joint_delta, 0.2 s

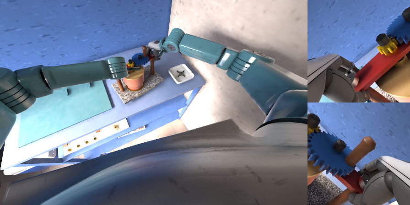R joints 65 35 -70 82 44 -45 31, 629 -158 184, 19 7 -98, 91 35 20, 18, tips 14 32 123, 24 68 124, 7 62 124. L joints 81 15 -99 94 30 -92 106, 542 67 185, 18 8 -98, -92 -35 -19, 19, tips 15 -31 123, 23 -67 124, 7 -61 124. Torso joints 408. Base. Camera 105 -18 625, 45 -13 -88, -27 -96 0

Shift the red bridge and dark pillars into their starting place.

R490505502509487509509485t507540478i497478493m498482492 L495499494506489497511485t506460479i498522493m498518490 T501 B500500500
